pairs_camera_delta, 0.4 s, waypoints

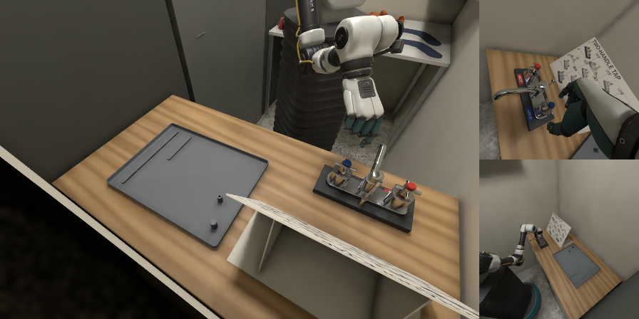R 297 -68 558, 4 65 76, 20 74 -64, 40, tips 15 9 124, 15 84 125, 6 43 74, -10 40 66, -21 40 59. Base. Camera 589, -4 -65 -76

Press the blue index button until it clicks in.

position x=+3 y=-23 z=+0 rotation rx=+0.2 ry=+0.0 rz=-0.1 grip=+1 thumb thumb_x=+0 thumb_y=-1 thumb_z=+0 index index_x=+0 index_y=+0 index_z=+0 middle middle_x=+0 middle_y=+0 middle_z=+0 ring ring_x=+0 ring_y=+0 ring_z=+0 little little_x=-1 little_y=+0 little_z=-1 | base forward=+0 left=+0 turn_left=+0.0
